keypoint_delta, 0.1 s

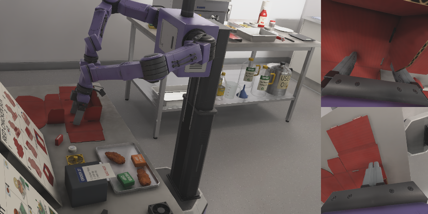R -279 694 1568, -8 100 -3, 96 9 25, 2. L -283 745 1322, -25 97 -9, 33 0 -94, 94. Base. Camera 1603, 6 44 90, 99 -13 0

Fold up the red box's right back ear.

R463497508507501511499500498 L498513499501500499501500500
